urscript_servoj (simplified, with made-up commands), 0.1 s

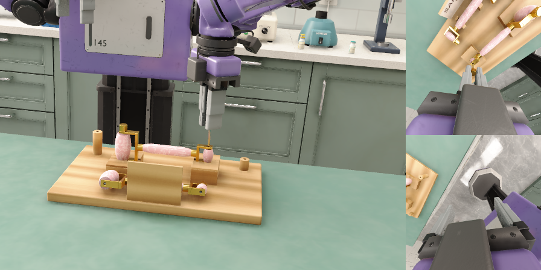R joints 147 39 79 123 105 108 -90, 290 -82 255, 0 0 -100, -72 -70 0, 94. L joints 122 39 59 84 84 101 127, 564 233 128, 0 0 -100, -86 -52 0, 13. Torso joints 670. Camera 1467 230 437, -94 -1 -35, -4 100 7
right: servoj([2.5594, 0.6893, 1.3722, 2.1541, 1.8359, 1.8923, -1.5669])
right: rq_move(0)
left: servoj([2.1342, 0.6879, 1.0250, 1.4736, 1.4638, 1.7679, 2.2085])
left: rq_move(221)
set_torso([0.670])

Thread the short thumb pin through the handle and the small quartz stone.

left: servoj([2.1235, 0.6918, 1.0317, 1.4765, 1.4572, 1.7647, 2.4776])
left: rq_move(255)
